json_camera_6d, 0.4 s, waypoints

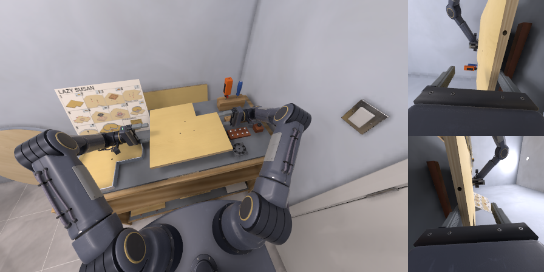R 91 -90 762, -97 20 -14, -1 -61 -79, 70. L -284 -18 705, 97 -19 16, -1 62 79, 99. Base. Head -14 52. Camera 690, 0 -61 -79
{"right": {"position": [0.091, -0.090, 0.762], "rotation": [0.244, 0.764, -0.598, -0.011, -0.614, -0.789], "gripper": 0.070}, "left": {"position": [-0.284, -0.018, 0.705], "rotation": [0.242, 0.765, -0.596, -0.008, 0.616, 0.788], "gripper": 0.099}, "base": [0.000, 0.000, 0.000], "head": [-0.243, 0.906]}

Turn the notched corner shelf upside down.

{"right": {"position": [0.090, -0.091, 0.759], "rotation": [0.244, 0.765, -0.595, 0.006, -0.615, -0.788], "gripper": 0.110}, "left": {"position": [-0.283, -0.020, 0.702], "rotation": [0.242, 0.768, -0.594, 0.000, 0.612, 0.791], "gripper": 0.110}, "base": [0.000, 0.000, 0.000], "head": [-0.243, 0.906]}
